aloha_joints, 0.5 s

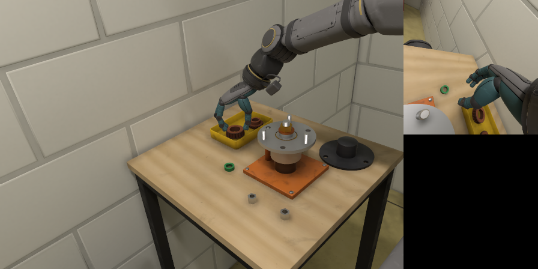R joints -29 23 -32 95 49 43 -63, 557 91 112, -1 0 -100, 83 56 -1, 36, tips 12 14 105, 20 64 105, 6 63 105. Torso joints 448. Base. Camera 67 562 504, 69 -52 -51, -65 -75 -12
[-0.498, 0.408, -0.556, 1.650, 0.853, 0.745, -1.091, 0.45, 0.012, 0.014, 0.105, 0.020, 0.064, 0.105, 0.006, 0.063, 0.105, 0.448, 0.000, 0.000, 0.000]

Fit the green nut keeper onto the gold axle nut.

[-1.051, 0.622, -0.986, 1.738, 0.611, 0.461, -0.051, 0.45, 0.013, 0.015, 0.104, 0.020, 0.064, 0.106, 0.006, 0.063, 0.105, 0.448, 0.000, 0.000, 0.000]
